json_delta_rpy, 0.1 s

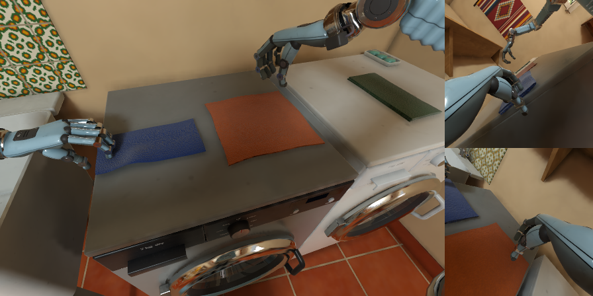R 583 -292 143, 1 0 -100, 92 39 0, 37, tips 16 62 127, 25 116 127, 7 116 127, -11 117 122, -28 119 106. L 567 179 8, 1 -40 -92, 0 92 -40, 51, tips 16 -56 128, 25 -124 127, 7 -124 127, -11 -123 122, -28 -126 106. Camera 159 -24 392, 66 -20 -72, -29 -96 0

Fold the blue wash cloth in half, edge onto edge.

{"right": {"position": {"x": 0.1, "y": 0.7, "z": -0.1}}, "left": {"position": {"x": -0.1, "y": 0.2, "z": 0.0}, "grip": 0.46}}
